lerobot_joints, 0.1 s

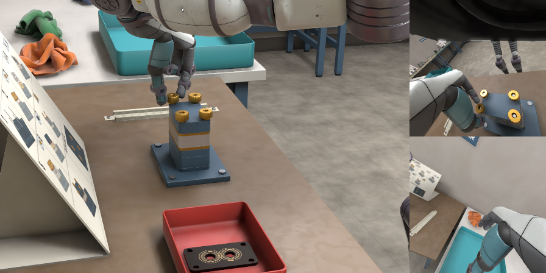R joints 29 106 -4 127 84 -58 42, 545 -430 444, 0 0 -100, 100 0 0, 119, tips 21 -14 152, 30 130 154, 6 130 155. L joints 85 28 -72 65 106 -95 -100, 733 115 135, 0 0 -100, 72 69 0, 17, tips 21 -31 153, 23 -82 155, 9 -54 81. Torso joints 524. Camera 837 1342 585, -12 -91 -40, -99 13 1
{"right_j1.pos": 29.1, "right_j2.pos": 106.0, "right_j3.pos": -3.6, "right_j4.pos": 127.0, "right_j5.pos": 84.4, "right_j6.pos": -58.3, "right_j7.pos": 41.7, "right_grip.pos": 100, "right_thumb_x.pos": 21.3, "right_thumb_y.pos": -13.5, "right_thumb_z.pos": 151.9, "right_index_x.pos": 30.0, "right_index_y.pos": 129.6, "right_index_z.pos": 153.6, "right_middle_x.pos": 5.7, "right_middle_y.pos": 130.3, "right_middle_z.pos": 154.5, "left_j1.pos": 84.6, "left_j2.pos": 27.8, "left_j3.pos": -72.2, "left_j4.pos": 65.5, "left_j5.pos": 105.8, "left_j6.pos": -95.4, "left_j7.pos": -100.3, "left_grip.pos": 14, "left_thumb_x.pos": 20.6, "left_thumb_y.pos": -31.1, "left_thumb_z.pos": 152.9, "left_index_x.pos": 22.9, "left_index_y.pos": -82.1, "left_index_z.pos": 154.7, "left_middle_x.pos": 9.1, "left_middle_y.pos": -54.2, "left_middle_z.pos": 81.5, "t1.pos": 524.3}

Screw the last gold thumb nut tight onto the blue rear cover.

{"right_j1.pos": 29.6, "right_j2.pos": 106.1, "right_j3.pos": -3.7, "right_j4.pos": 127.2, "right_j5.pos": 84.6, "right_j6.pos": -58.4, "right_j7.pos": 41.7, "right_grip.pos": 100, "right_thumb_x.pos": 21.2, "right_thumb_y.pos": -13.5, "right_thumb_z.pos": 151.9, "right_index_x.pos": 30.0, "right_index_y.pos": 129.5, "right_index_z.pos": 153.6, "right_middle_x.pos": 5.7, "right_middle_y.pos": 130.2, "right_middle_z.pos": 154.5, "left_j1.pos": 82.4, "left_j2.pos": 33.1, "left_j3.pos": -70.3, "left_j4.pos": 72.6, "left_j5.pos": 105.6, "left_j6.pos": -83.5, "left_j7.pos": -82.3, "left_grip.pos": 13, "left_thumb_x.pos": 21.2, "left_thumb_y.pos": -32.3, "left_thumb_z.pos": 152.9, "left_index_x.pos": 23.0, "left_index_y.pos": -82.8, "left_index_z.pos": 154.7, "left_middle_x.pos": 9.1, "left_middle_y.pos": -54.3, "left_middle_z.pos": 87.0, "t1.pos": 523.3}
